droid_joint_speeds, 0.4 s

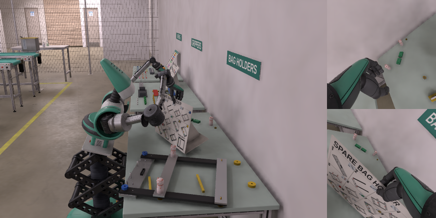R joints 122 30 -64 100 87 -92 38, 499 -5 298, 0 0 -100, 83 55 0, 0, tips 16 38 124, 21 51 126, 6 49 124, -12 46 122, -27 48 109. L joints 141 83 -80 85 89 -98 1, 478 516 307, -1 1 -100, -100 0 1, 44, tips 15 -18 125, 21 -76 125, 4 -76 125, -13 -77 121, -28 -78 110. Torso joints 131. Base. Camera 272 -1842 821, 8 95 -30, 100 -8 0

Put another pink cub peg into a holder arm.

[-0.08, 0.04, -0.02, 0.09, -0.04, 0.05, 0.01, 1.00, 0.000, 0.000, 0.000, 0.000, 0.000, 0.000, 0.000, 0.000, 0.000, 0.000, 0.000, 0.000, 0.000, 0.000, 0.000, 0.00, 0.00, 0.00, 0.00, 0.00, 0.00, 0.00, 0.55, 0.000, 0.000, 0.000, 0.000, 0.000, 0.000, 0.000, 0.000, 0.000, 0.000, 0.000, 0.000, 0.000, 0.000, 0.000, 0.000, 0.000, 0.000, 0.000]
